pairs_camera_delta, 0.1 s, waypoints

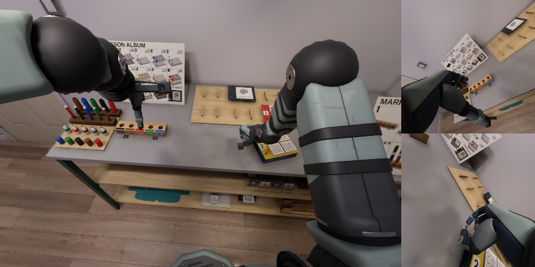R 178 32 747, -1 61 79, -20 -78 59, 6, tips 14 25 90, 15 51 91, 6 36 55, -8 32 49. L -148 -57 440, 0 63 77, 21 76 -62, 81, tips 13 10 103, 18 -89 104, 3 -89 105, -11 -90 102. Base. Camera 1458, 0 -63 -77

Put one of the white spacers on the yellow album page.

R: position x=+60 y=-28 z=+9 rotation rx=+1.0 ry=-0.6 rz=+0.2 grip=-4 thumb thumb_x=+0 thumb_y=+1 thumb_z=-1 index index_x=+1 index_y=-5 index_z=-1 middle middle_x=+0 middle_y=+0 middle_z=+0 ring ring_x=+0 ring_y=+0 ring_z=+0 | L: position x=+2 y=-1 z=+1 | base forward=+1 left=+0 turn_left=+0.0
